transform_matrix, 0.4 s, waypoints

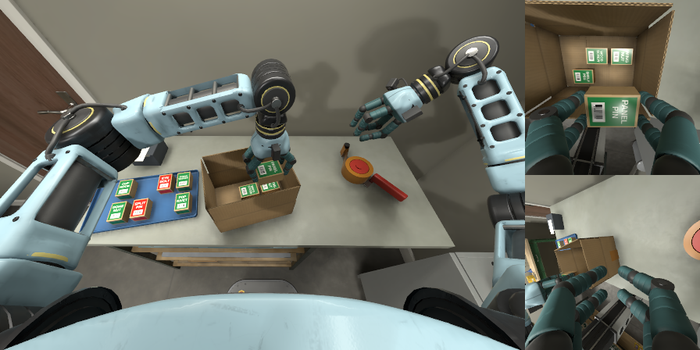R 510 -273 283, 0 62 -79, 0 -79 -62, 14, tips 19 -15 131, 19 15 131, -19 15 131, -19 -15 131. L 408 -18 238, 0 0 -100, 28 -96 0, 65, tips 19 40 131, 19 -41 131, -19 -41 131, -19 40 131. Base. Head 0 55. Camera 127 -3 615, 57 0 -82, 0 -100 0
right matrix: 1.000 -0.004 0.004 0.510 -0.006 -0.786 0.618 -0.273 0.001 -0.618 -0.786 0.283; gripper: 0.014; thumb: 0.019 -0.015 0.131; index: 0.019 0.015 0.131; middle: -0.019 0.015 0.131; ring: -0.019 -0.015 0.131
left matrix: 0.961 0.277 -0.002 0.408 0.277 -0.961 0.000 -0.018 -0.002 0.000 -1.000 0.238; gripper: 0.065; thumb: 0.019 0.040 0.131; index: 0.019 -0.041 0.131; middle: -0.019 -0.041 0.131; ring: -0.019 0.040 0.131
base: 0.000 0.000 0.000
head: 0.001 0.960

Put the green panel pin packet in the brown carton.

right matrix: 1.000 -0.004 0.005 0.510 -0.006 -0.787 0.617 -0.273 0.001 -0.617 -0.787 0.283
left matrix: 0.961 0.275 0.006 0.409 0.275 -0.961 0.005 -0.019 0.007 -0.003 -1.000 0.098; gripper: 0.050; thumb: 0.019 0.033 0.131; index: 0.019 -0.029 0.130; middle: -0.019 -0.029 0.130; ring: -0.019 0.029 0.130
